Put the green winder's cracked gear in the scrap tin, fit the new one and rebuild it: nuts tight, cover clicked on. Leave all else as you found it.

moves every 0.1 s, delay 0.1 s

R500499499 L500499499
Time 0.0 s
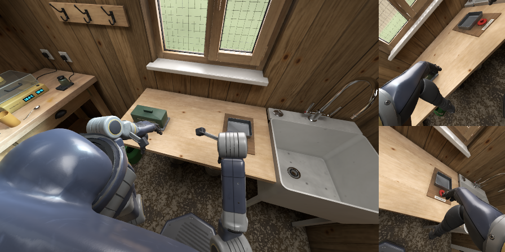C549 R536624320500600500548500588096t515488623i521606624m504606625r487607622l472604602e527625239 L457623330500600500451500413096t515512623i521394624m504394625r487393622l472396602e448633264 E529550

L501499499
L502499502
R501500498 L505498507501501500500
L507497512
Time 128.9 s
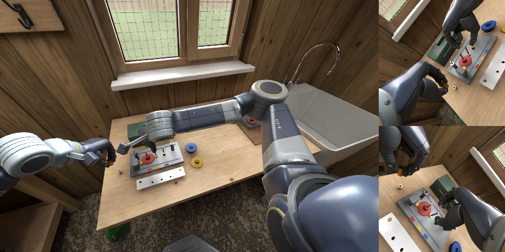C543 R462608331500600505435496576030t515525624i524569625m506569625r490541562l478540556e557552329 L427607315501600500485500401005t515465625i524445625m507446626r490458557l478459551e371568231 E482543

R552506497498494500500r500500502e559504479 L542500527500494500500
R552505496499495500500e560504472 L540501526500494499500
R552506496499495499500r500499501l501500501e558503466 L533505521500496500500
R551507497498495499500r500499501e552505461 L524508514500497500500
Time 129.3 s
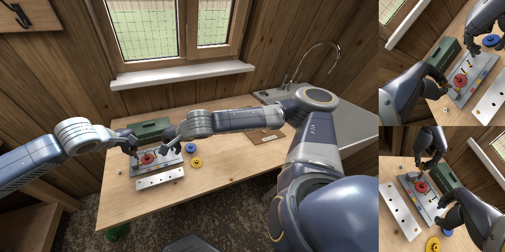C543 R485610330499600503429497570030t515524624i524569626m506569625r490541565l478540558e583553319 L445607327501600499494499400005t515465625i524445625m507446626r490458557l478459551e378564255 E482543

R545513498498495500500e545509460 L512506506501498500500
R537520498499496500500r500500501l500499501e533510465
R522525498499498499500
R509525499
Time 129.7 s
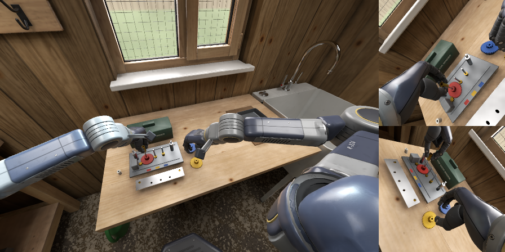C543 R505617329499600501424499565030t515524624i524569626m506569625r490540566l479540559e603557301 L451611331500600500497500400005t515465625i524445625m507446626r490458557l478459551e382565263 E482543

R503516500
hold
L500499499
hold
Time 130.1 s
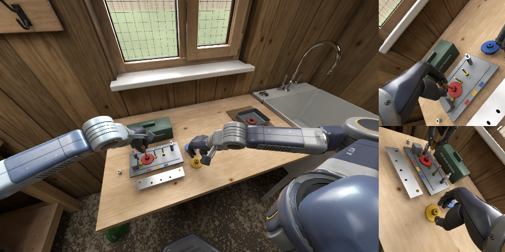C543 R508624329500600500424500564030t515524624i524569626m506569625r490540566l478539560e605561299 L451611331500600500497500400005t515465625i524445625m507446626r490458557l478459551e382565263 E482543

hold
hold
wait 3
R499500499 L499499499
hold
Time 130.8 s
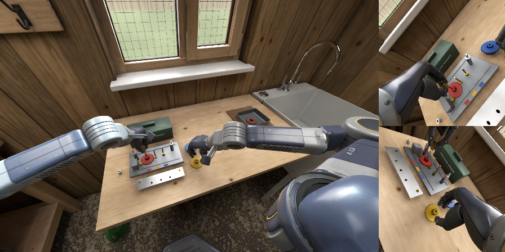C543 R507624329500600500424500565030t515524624i524569626m506569625r490540566l478539560e605561300 L451611331500600500497500400005t515465625i524445625m507446626r490458557l478459551e382565263 E482543

L499499499
hold
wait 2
L500501498501500501500
L500503498502500502500
